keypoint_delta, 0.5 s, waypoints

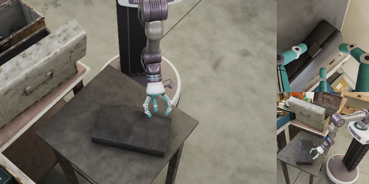R 77 1187 720, 10 71 -70, 11 -71 -70, 66, tips 0 -39 120, 34 20 120, -34 20 121. Camera 1256, 0 82 57, 100 0 0

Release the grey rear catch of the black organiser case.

R500520494501495488501481490t500500500i501500500m500500500
